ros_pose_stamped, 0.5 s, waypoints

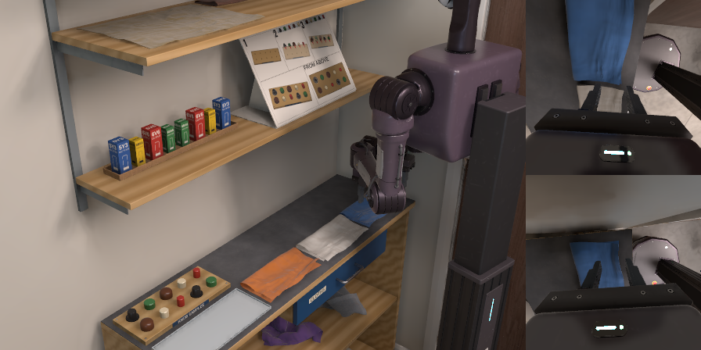R 390 -205 905, 3 -12 -99, -98 -21 0, 43. L 355 -16 906, 0 0 -100, -98 -21 0, 44. Base. Camera -930 1397 1966, 71 -53 -45, -60 -80 -1
right_pose: {position: {x: 0.3903, y: -0.2055, z: 0.9055}, orientation: {x: 0.776, y: -0.627, z: 0.050, w: 0.038}}
right_gripper: {position: 0.0434}
left_pose: {position: {x: 0.3551, y: -0.0159, z: 0.9057}, orientation: {x: -0.779, y: 0.627, z: -0.001, w: 0.001}}
left_gripper: {position: 0.0442}
base: {forward: 0.0000, left: 0.0000, turn_left: 0.000}

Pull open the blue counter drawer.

right_pose: {position: {x: 0.3919, y: -0.2061, z: 0.9043}, orientation: {x: 0.777, y: -0.627, z: 0.047, w: 0.039}}
left_pose: {position: {x: 0.3572, y: -0.0166, z: 0.9049}, orientation: {x: -0.779, y: 0.627, z: 0.000, w: 0.000}}
base: {forward: -0.0378, left: 0.0030, turn_left: 0.005}
